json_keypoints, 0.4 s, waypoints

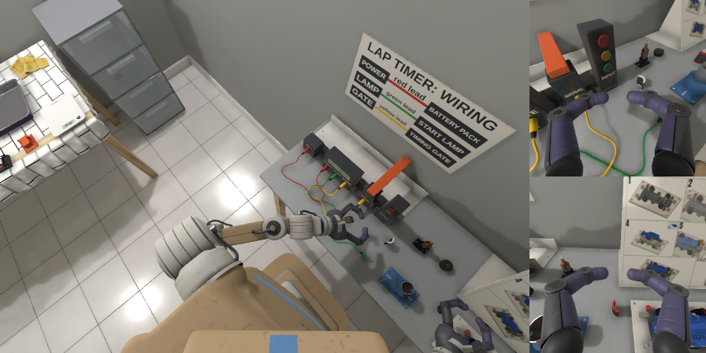R 437 -239 140, 95 0 -31, -1 -100 0, 24, tips 0 -21 130, 0 20 130. L 427 87 90, 76 -49 -42, -55 -84 -1, 23, tips 0 20 130, 0 -20 131. Base. Camera 129 124 917, 18 34 -92, 76 -64 -9
{"right": {"points": [323.0, -238.1, 177.3, 437.2, -216.6, 140.2, 437.0, -260.7, 140.2], "thumb": [0.0, -20.6, 130.3], "index": [0.0, 20.1, 130.5]}, "left": {"points": [335.7, 146.8, 140.2, 415.1, 69.3, 89.6, 438.9, 105.6, 90.1], "thumb": [0.0, 20.2, 129.8], "index": [0.0, -19.8, 130.7]}, "base": [0.0, 0.0, 0.000]}

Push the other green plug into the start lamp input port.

{"right": {"points": [323.0, -238.0, 177.2, 437.3, -216.7, 140.1, 437.0, -260.6, 140.1], "thumb": [0.0, -20.7, 130.3], "index": [0.0, 20.3, 130.4]}, "left": {"points": [342.5, 138.8, 128.7, 373.5, 32.8, 77.0, 411.8, 52.6, 77.3], "thumb": [0.0, 20.3, 129.8], "index": [0.0, -19.0, 130.7]}}
